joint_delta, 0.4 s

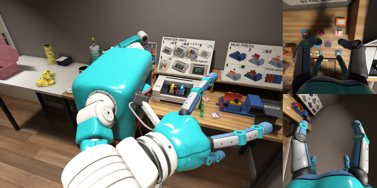R joints 33 66 43 107 -64 85 -122, 360 -399 1455, 61 79 -10, 74 -53 41, 126, tips 0 -73 123, 72 0 123, 0 72 123, -72 0 123. L joints -62 34 75 118 -117 102 -2, -70 686 1055, -6 25 -97, 76 64 12, 58, tips 0 35 123, 35 0 123, 0 -35 123, -35 0 123. Torso joints 546. Base. Camera 296 -640 1665, -23 78 -58, 96 27 -1

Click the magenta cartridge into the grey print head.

R501501500499500500500500t500500500i500500500 L509503481288515460099501t500500500i500500500m500500500r500500500 B500500500
